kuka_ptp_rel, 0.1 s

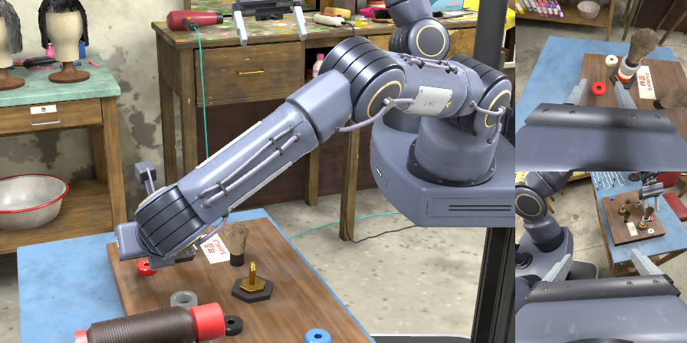R joints -14 19 -1 98 33 73 79, 396 -15 332, -20 75 -63, 97 23 -4, 110. L joints 42 61 9 46 28 80 63, 591 404 86, 28 -76 -59, -94 -35 0, 52. Torso joints 525. Base. Camera 407 1296 587, 1 -92 -39, -100 -1 0

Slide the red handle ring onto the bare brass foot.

L: PTP_REL {A1 -0.10, A2 0.54, A3 -0.04, A4 -0.67, A5 -0.01, A6 0.27, A7 0.21}
